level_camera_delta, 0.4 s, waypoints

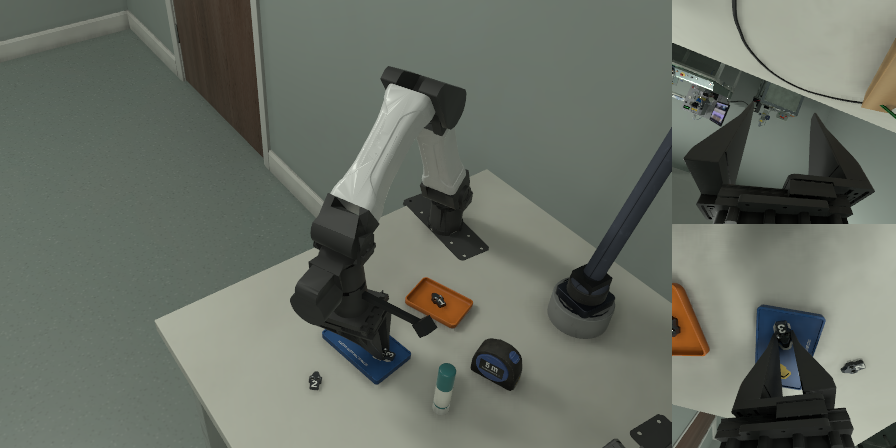R 74 862 669, 14 99 0, -46 6 -88, 19. L 309 765 347, -74 61 -30, 51 21 -83, 75. Camera 1685, 0 67 75, 100 0 0

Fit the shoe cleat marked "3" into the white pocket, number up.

R494500504499500499497
